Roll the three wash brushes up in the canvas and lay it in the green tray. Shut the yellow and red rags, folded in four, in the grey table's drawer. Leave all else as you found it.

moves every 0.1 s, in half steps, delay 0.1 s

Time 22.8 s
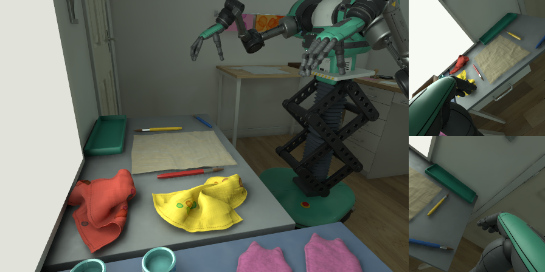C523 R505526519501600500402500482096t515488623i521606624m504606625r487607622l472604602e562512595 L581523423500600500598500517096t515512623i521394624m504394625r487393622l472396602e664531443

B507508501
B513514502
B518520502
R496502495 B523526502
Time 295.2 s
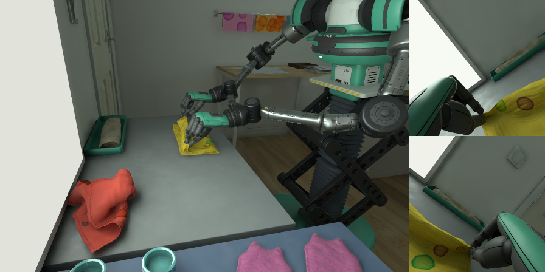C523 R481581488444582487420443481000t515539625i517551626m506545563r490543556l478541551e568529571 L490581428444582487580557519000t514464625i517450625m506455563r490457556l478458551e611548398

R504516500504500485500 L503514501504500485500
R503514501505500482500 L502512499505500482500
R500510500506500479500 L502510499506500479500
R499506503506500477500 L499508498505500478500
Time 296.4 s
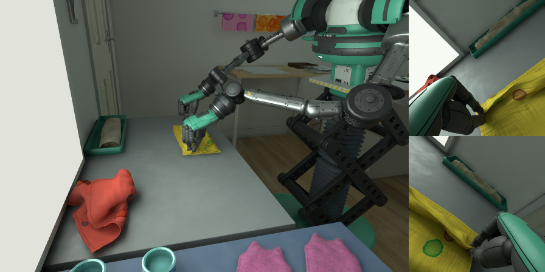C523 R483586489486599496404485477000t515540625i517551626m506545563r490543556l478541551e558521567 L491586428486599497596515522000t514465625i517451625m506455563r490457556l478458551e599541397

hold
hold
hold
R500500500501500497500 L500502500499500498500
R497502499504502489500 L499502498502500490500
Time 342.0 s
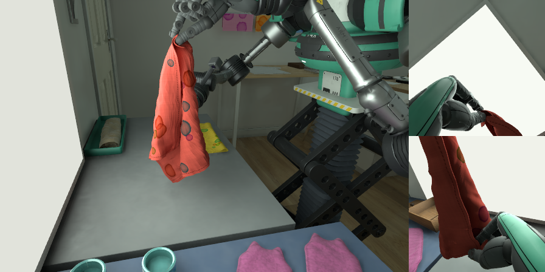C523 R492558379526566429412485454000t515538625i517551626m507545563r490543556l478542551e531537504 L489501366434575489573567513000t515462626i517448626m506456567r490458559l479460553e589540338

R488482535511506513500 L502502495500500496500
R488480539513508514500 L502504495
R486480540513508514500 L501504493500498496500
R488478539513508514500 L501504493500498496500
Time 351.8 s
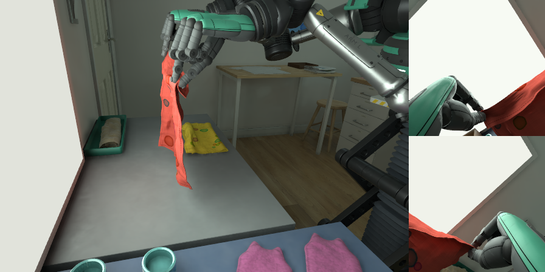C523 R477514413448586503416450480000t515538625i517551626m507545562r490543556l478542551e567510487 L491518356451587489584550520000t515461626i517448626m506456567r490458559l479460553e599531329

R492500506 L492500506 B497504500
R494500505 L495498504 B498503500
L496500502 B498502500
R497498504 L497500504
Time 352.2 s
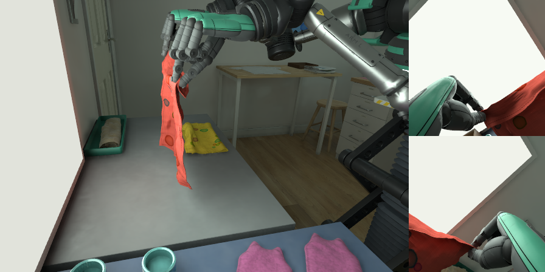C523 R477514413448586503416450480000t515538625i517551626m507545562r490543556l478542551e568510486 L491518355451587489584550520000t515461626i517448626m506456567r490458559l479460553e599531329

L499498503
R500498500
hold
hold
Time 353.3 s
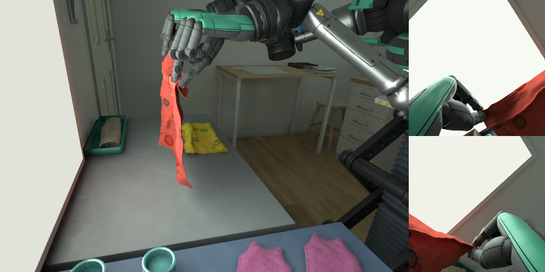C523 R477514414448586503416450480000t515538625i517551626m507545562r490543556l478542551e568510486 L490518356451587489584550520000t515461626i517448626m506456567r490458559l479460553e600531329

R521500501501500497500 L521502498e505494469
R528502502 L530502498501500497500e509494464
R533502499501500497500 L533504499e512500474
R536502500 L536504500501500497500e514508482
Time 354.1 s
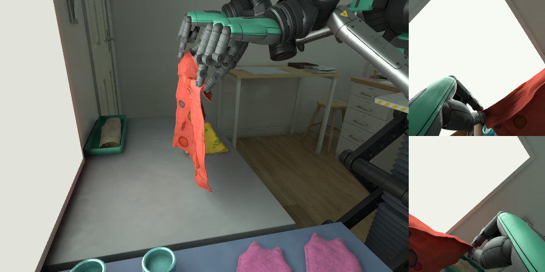C523 R490515414451587503414453480000t515538625i517551626m507545562r490543556l478542551e571511491 L503520356454588489586547520000t515461626i517448626m506456567r490458559l479460553e605533320

R536502500501500497500 L536504500501500497500
R536504500 L536504500501500497500
R533502499501500497500 L536504500501500497500
R534502501501500497500 L535504499500500496500
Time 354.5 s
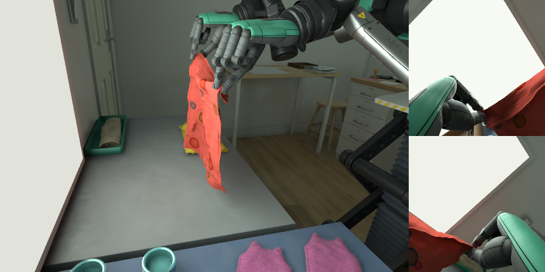C523 R497515414452588503414454480000t515538625i517551626m507545562r490543556l478542551e573511493 L510521356455589490586546520000t515461626i517448626m506456567r490458559l479460553e609535318

R534502501500500496500 L535506499
R536504500 L535504499501500497500
R535502499501500497500 L534504501501500497500
R534502501503500496500 L534504501500500496500
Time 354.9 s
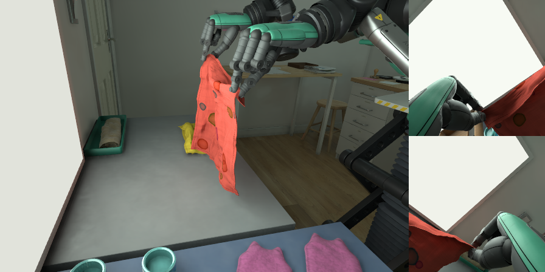C523 R504516414454589504413456480000t515538625i517551626m507545562r490543556l478542551e575512495 L517522355457590490587544520000t515461626i517448626m506456567r490458559l479460553e612538317

R534502501e504492509 L536504500
R536504500501500497500 L535504499501500497500
R536502500500500496500 L535504499501500497500
R534504501 L535506499
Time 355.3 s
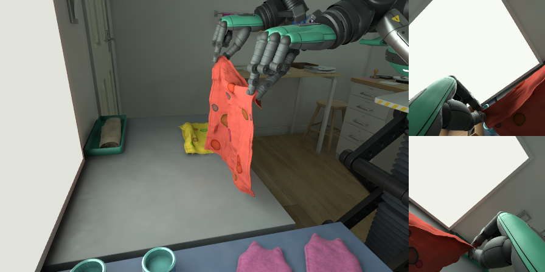C523 R512517414456590504412458479000t515538625i517551626m507545562r490543556l478542551e576511496 L526523355459591490588542520000t515461626i517448626m506456567r490458559l479460553e616539315

R532504502500500496500 L534504501502500495500e511504490
R533506504502500495500 L533506504501500493500e508502494
R533506504503500492500 L532506507501500493500e508504498
R534506506502500490500 L532508507502500490500e507504501
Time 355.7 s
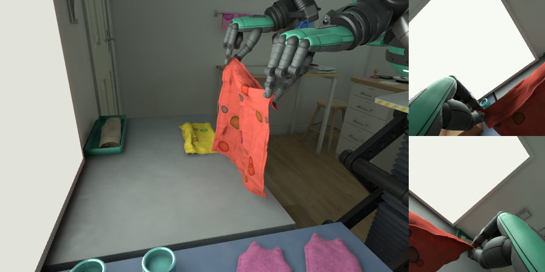C523 R518518415459591505410461479000t515538625i517551626m507545562r490543556l478542551e577511498 L532524356462592491590539520000t515461626i517448626m506456567r490458559l479460553e619540314

R532506507502500490500 L532508507504500489500
R530508507502500490500 L532506507502500490500
R530510507502500490500 L530508507502500490500
R528510506502500490500 L528510506502500490500
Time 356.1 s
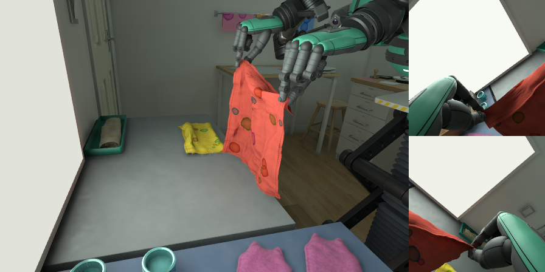C523 R525520416465594506408467479000t515538625i517551626m507545562r490543556l478542551e578511499 L539526357468594492592533521000t515461626i517448626m506456567r490458559l479460553e620541314

R521512506503500492500 L520512504502500490500
R510516502503500492500 L510516502503500492500
R497520499503500492500 L497520499501500493500
R488522497 L488524497502500495500
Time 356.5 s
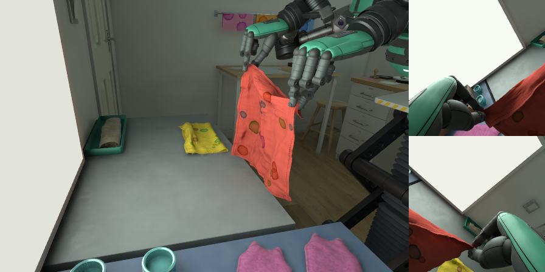C523 R529523417471595507406473478000t515538625i517551626m507545562r490543556l478542551e578511499 L543529358474596494594527522000t515461626i517448626m506456567r490458559l479460553e621542315

R480524496500500496500 L480526496500500496500
R478526495500500496500 L478526495500500496500
R475526494502500495500 L477524494500500496500
R474524493 L475522494503500496500
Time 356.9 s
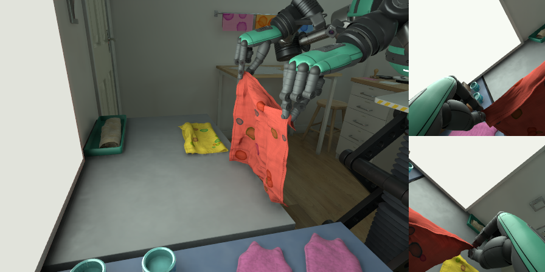C523 R525528416474596508405477478000t515538625i517551626m507545562r490543556l478542551e578513498 L539535357478597494595523522000t515461626i517448626m506456567r490458559l479460553e621543315

R474522493501500497500 L474522493503498496500
R475522494500500496500 L474524493502500495500
R475522494502500495500 L475524494
R475524494502500495500 L473522495501500497500
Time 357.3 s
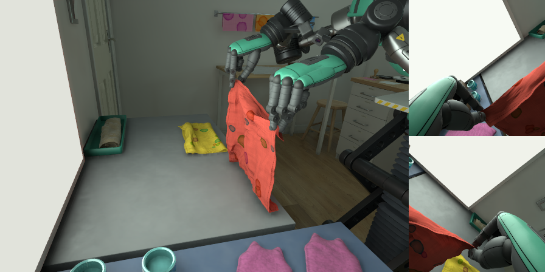C523 R519533415478597509405480478000t515538625i517551626m507545562r490543556l478542551e577515495 L533540356481598496596519522000t515461626i517448626m506456567r490458559l479460553e621543316

R474524493500500496500 L475522494500500496500
R474522493500500496500 L475522494502500495500
R475522494500500496500e493500490 L475524494502500495500
R473522495501500497500 L474522493
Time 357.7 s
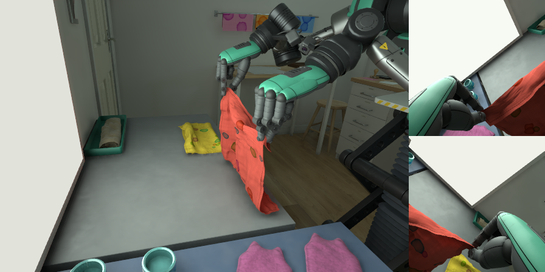C523 R514538413481598510404484478000t515538625i517551626m507545562r490543556l478542551e575516492 L528545355485599496596516522000t515461626i517448626m506456567r490458559l479460553e619542317

R475522494501500497500 L474522493501500497500
R474522493500500496500 L475522494500500496500
R474522493502500495500 L475524494502500495500
R475522494502500495500 L475524494502500495500
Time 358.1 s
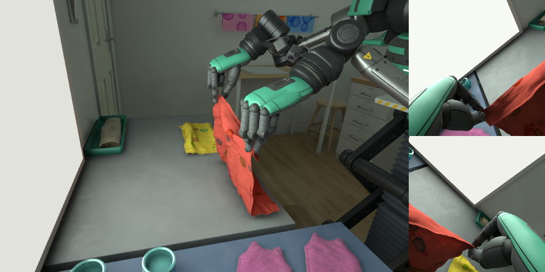C523 R509543412485598511403487478000t515538625i517552626m507545562r490543556l478542551e574517489 L523550353488599497597513522000t515461626i517448626m506456567r490458559l479460553e617541319

R475522494 L474522493
R475524494500500496500 L475522494501500497500
R475524494 L475522494500500496500
R472522494500500496500 L474522493500500496500
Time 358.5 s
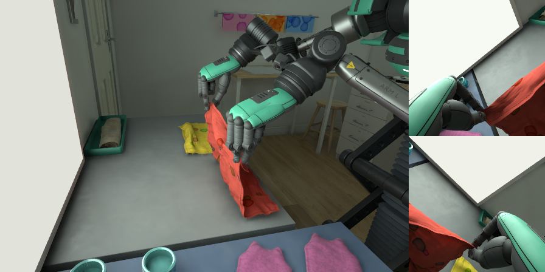C523 R503549411488599512403491477000t515538625i517552626m507545562r490543556l478542551e572518486 L517555352491600498597509522000t515461626i517448626m506456567r490458559l479460553e614540320

R472522494500500496500 L472522494503500496500
R475522494502500495500 L475524494503500496500
R475522494 L475524494500500496500
R475522494501500497500 L475522494500500496500e483488502
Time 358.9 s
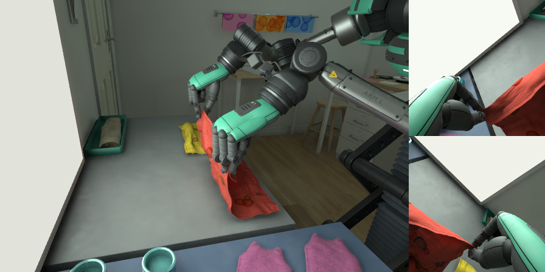C523 R497554410492599513403495477000t515538625i517552626m507545562r490543556l478542551e571519481 L511561351495600499597505522000t515461626i517448626m506456567r490458559l479460553e611539322

R474522493500500496500 L473522495500500496500e479482494
R475522494502500495500 L474524493502500495500e481484498
R475522494 L474522493e484488503
R477520494501500497500 L478518495501500497500e484484499
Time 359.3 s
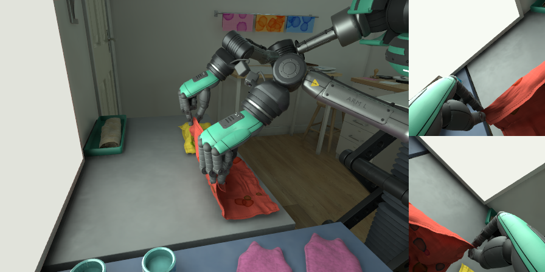C523 R493559408495599513403498477000t515538625i517552626m507545562r490543556l478542551e569520477 L506565349499600499597501523000t515461626i517448626m506456567r490458559l479460553e607536322

R482514495 L485514496501500497500e486484494
R490508498499500498500 L489508496e489486492
R496504500
hold
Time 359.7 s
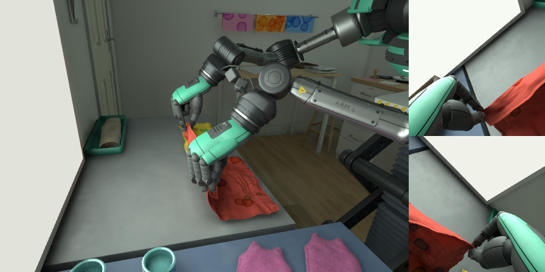C523 R489562408497599513403500477000t515538625i517552626m507545562r490543556l478542551e568520474 L503568349500600500597500523000t515461626i517448626m506456567r490458559l479460553e605533321

hold
R502500499 L500500500
hold
hold
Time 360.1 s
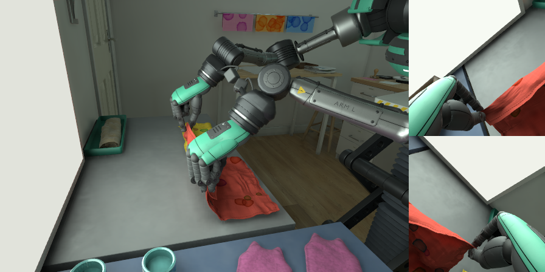C523 R489562408497599513403500477000t515538625i517552626m507545562r490543556l478542551e568520474 L503568349500600500597500523000t515461626i517448626m506456567r490458559l479460553e605533321

hold
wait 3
R504500503502500499500 L504500500
R509500505501500497500 L510500502501500497500
R518502505500500496500 L515502504502500495500
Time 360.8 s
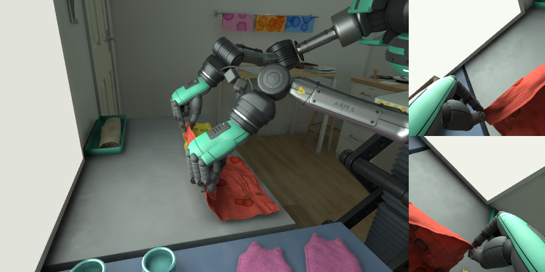C523 R490562408497599514403500477000t515538625i517552626m507545562r490543556l478542551e568520475 L503568349500600500597500522000t515461626i517448626m506456567r490458559l479460553e605533321

R525504506501500493500 L521502506501500493500
R529506508503500492500 L526504507501500493500
R529504508503500492500 L528504506501500493500
R531506509503500492500 L528504506503500492500
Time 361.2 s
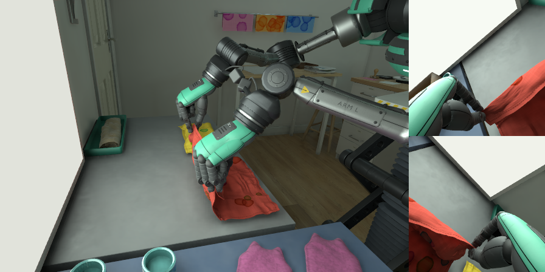C523 R496563409502599515403506477000t515538625i517552626m507545562r490543556l478542551e569521477 L509569351505600501597495522000t515461626i517448626m506456567r490458559l479460553e607535320

R531506509503500492500e505496515 L526504507502500490500
R530506507503500492500 L525504510502500490500
R529506508503500492500 L527504509503500492500
R530510507500500491500 L526506507503500492500
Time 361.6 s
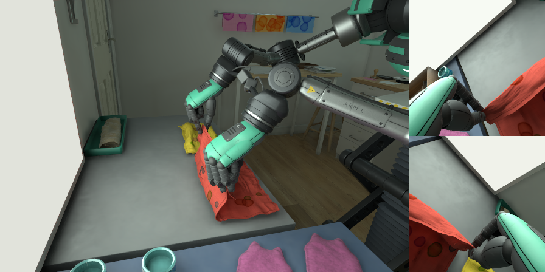C523 R501564411507598517403511477000t515538625i517552626m507545562r490543556l478542551e571521480 L514570352511599503597489522000t515461626i517448626m506456567r490458559l479460553e608536320

R529510508500500491500 L523508506500500491500
R527512509502500490500 L521510506500500491500
R524516508503500492500 L520512508503500492500
R526516507503500492500 L521512506503500492500
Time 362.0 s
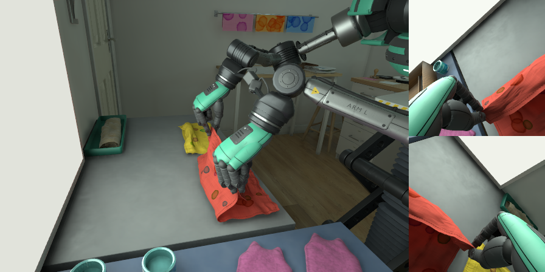C523 R508567413513598517404517477000t515538625i517552626m507545562r490543556l478542551e572521482 L519572353517599503596483522000t515461626i517448626m506456567r490458559l479460553e610537320

R528516506502500490500 L521514506502500490500
R526518507502500490500 L518514505502500490500
R523518506503500492500 L518514505503500492500
R523520506503500492500 L518514505503500492500
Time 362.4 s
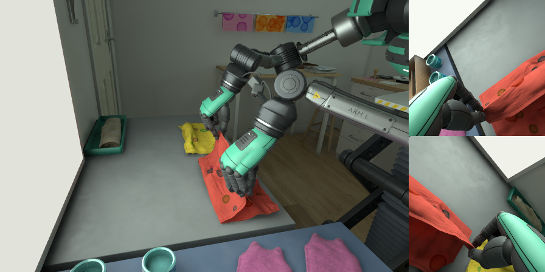C523 R514571415520596519405524478000t515538625i517552626m507545562r490543556l478542551e574523483 L524575355524597505595476522000t515461626i517448626m506456567r490458559l479460553e611538321

R523522506503500492500 L516514506503500492500
R521524506502500490500 L516514506503500492500
R518524505503500492500 L515514504501500493500
R517524503501500493500 L512514503501500493500
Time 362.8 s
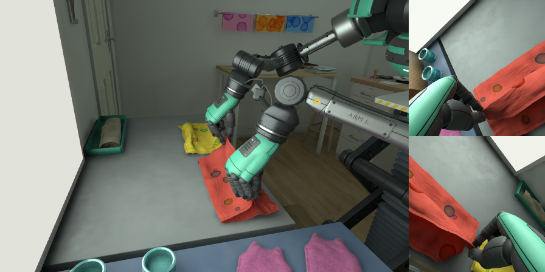C523 R518575416525595520407530478000t515538625i516552626m507545562r490543556l478542551e575524484 L527578356528596507593471521000t515461626i517448626m506456567r490458559l479460553e612539321

R517524503501500493500 L512514503501500493500
R513518505 L510510502501500493500
R508510503501500497500 L505506502
R503504501
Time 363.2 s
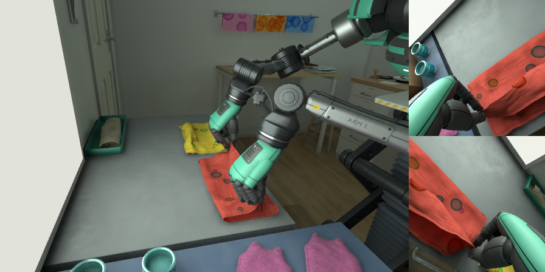C523 R521579416529593521408533478000t515538625i516552626m507545562r490543556l478542551e576525484 L529580356533594507592466521000t515461626i517448626m506456567r490458559l479460553e612539322

hold
L502500499
hold
hold
R503500501 L500500500
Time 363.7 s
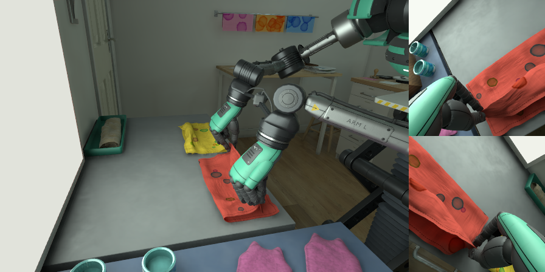C523 R521580416529593521408534479000t515538625i516552626m507545562r490543556l478542551e576525484 L529581356533594507592466521000t515461626i517448626m506456567r490458559l479460553e612539322

R504504500 L502502499501500502500
R507508501499500503500 L503506501500500504500
R508510503498500505500 L505508502498500505500
R511510504499500507500 L508510503499500507500
